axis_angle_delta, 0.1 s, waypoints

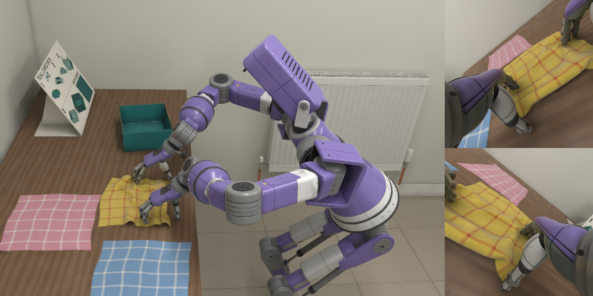R 605 -116 15, 1 0 -100, 100 -1 1, 96, tips 16 -17 121, 21 108 123, 5 114 123, -12 107 122. L 576 78 15, 1 0 -100, -100 0 -1, 88, tips 15 3 124, 21 -98 125, 5 -103 123, -12 -96 122. Base. Camera 551 1277 1051, -11 -84 -54, -99 10 6

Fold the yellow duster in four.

right position: 0.0 0.0 0.0; rotation: 0.88 0.47 0.10 0.1; thumb: -0.1 0.4 0.2; index: 0.0 -0.2 0.1; middle: 0.0 -0.5 0.2; ring: 0.0 0.0 0.0
left position: 0.0 0.0 0.1; rotation: 0.47 -0.88 0.03 0.5; gripper: 8.7; thumb: 0.0 0.1 0.0; index: 0.0 0.0 0.0; middle: -0.1 0.5 0.2; ring: 0.0 -0.1 0.0
base: 0.0 0.0 0.0
